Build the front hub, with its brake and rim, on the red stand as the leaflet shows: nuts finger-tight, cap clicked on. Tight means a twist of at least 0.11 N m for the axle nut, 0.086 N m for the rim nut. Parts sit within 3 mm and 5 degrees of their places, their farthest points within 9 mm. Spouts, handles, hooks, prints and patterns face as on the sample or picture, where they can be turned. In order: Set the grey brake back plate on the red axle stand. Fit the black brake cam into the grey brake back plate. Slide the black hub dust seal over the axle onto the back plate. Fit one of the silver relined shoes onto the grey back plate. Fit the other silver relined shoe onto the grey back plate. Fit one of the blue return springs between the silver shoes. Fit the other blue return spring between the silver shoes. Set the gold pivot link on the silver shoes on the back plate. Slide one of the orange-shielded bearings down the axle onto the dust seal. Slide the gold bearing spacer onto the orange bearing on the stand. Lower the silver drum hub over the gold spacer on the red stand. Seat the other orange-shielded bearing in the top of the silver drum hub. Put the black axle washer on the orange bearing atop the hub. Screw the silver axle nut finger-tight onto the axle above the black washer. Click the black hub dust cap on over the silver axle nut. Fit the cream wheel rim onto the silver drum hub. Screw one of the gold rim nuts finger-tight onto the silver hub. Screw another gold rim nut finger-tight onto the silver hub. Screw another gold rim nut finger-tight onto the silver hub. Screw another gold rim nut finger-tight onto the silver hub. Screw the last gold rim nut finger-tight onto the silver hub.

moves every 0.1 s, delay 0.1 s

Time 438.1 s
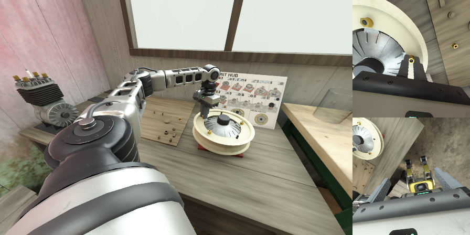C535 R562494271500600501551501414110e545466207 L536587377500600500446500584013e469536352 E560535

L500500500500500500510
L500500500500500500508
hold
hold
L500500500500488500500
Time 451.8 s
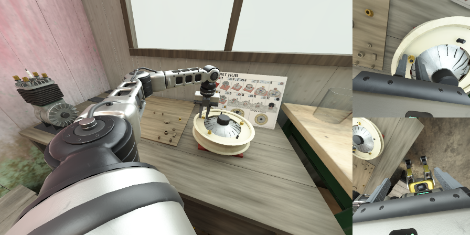C535 R562494271500600501551501414110e545466207 L536588377500600500599500484021e469536352 E560535

L500501500500487500500
hold
L500499500500500500479
hold
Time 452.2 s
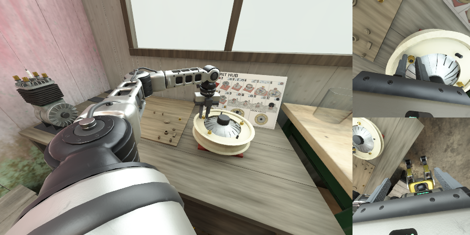C535 R562494271500600501551501414110e545466207 L536588377500600500600500505020e469536352 E560535

hold
hold
L500500500500504500500
L500500500500523500500
L500500500500544500500
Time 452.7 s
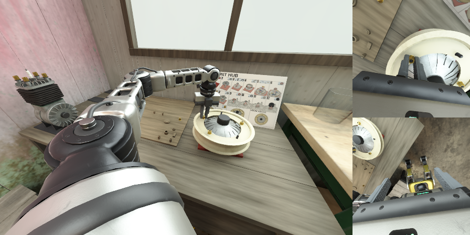C535 R562494271500600501551501414110e545466207 L536588376500600500600500503013e469536352 E560535

L500500500500555500500
Re500501500 L500500500500557500500e500497500
L500500500500557500500
L500500500500557500500
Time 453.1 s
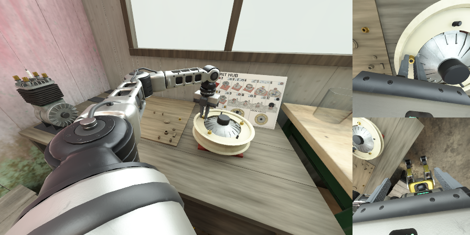C535 R562494271500600501551501414110e545466207 L536588376500600500577500436013e469536352 E560535

L500500500500557500500
L500500500500558500500
L500500500500558500500
L500500500500557500500e499498501
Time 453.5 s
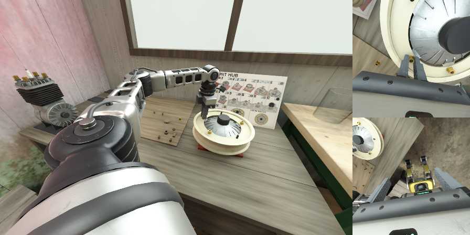C535 R562494271500600501551501414110e545466207 L536588377500600500504500400013e469536352 E560535

L500500500500557500500
L500500500500557500500
L500500500500557500500
L500500500500557500500
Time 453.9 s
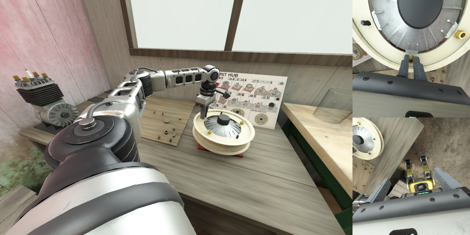C535 R562494271500600501551501414110e545467207 L536588377500600500428500430013e469536352 E560535

L500500500500558500500e499498500
L500500500500558500500
L500500500500557500500
L500500500500557500500
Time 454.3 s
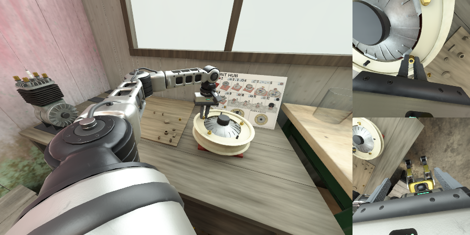C535 R562494271500600501551501414110e545466207 L536588376500600500400500497013e469536352 E560535

L500500500500557500500
Re500501500 L500500500500553500500e499497500
L500500500500534500500
L500500500500513500500
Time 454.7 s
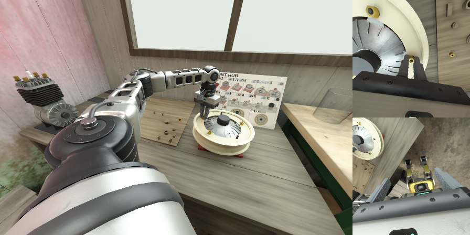C535 R562494271500600501551501414110e545466207 L536588377500600500436500577013e469536352 E560534

hold
hold
L500500500500500500510
L500500500500500500508
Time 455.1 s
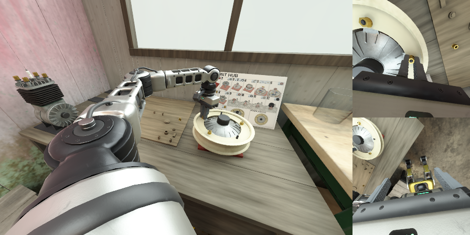C535 R562494271500600501551501414110e545466207 L536588377500600500446500584013e469536352 E560535

hold
hold
L500500500500496500500
L500500500500477500500
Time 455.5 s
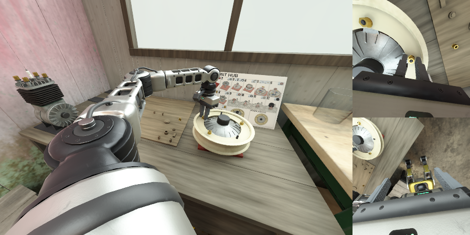C535 R562494271500600501551501414110e545466207 L536588377500600500445500584021e469536352 E560535

L500500500500456500500
L500500500500445500500
L500500500500443500500
L500500500500443500500e499498500
